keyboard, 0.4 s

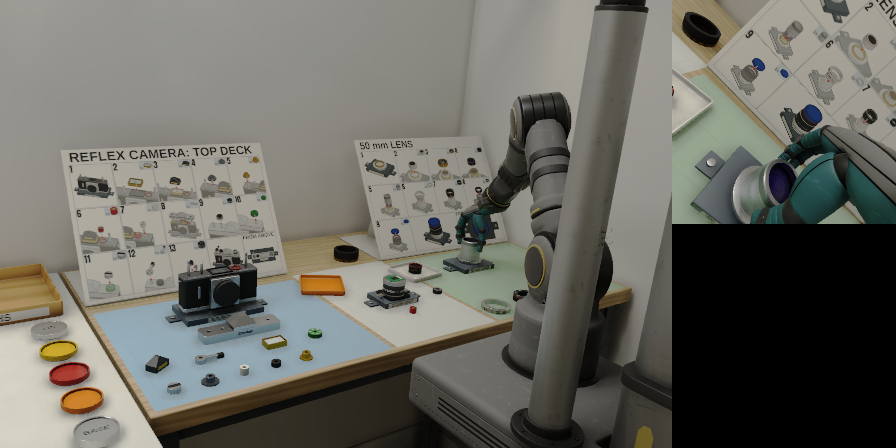R 344 441 1425, 1 100 -1, -48 2 88, 52, tips 12 7 104, 17 71 105, 4 72 105. Base. Camera 499, 2 28 96, 100 -6 0

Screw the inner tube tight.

> r1 q44 x2 thumb 0 3 0 index 0 -3 0 middle 0 -3 0
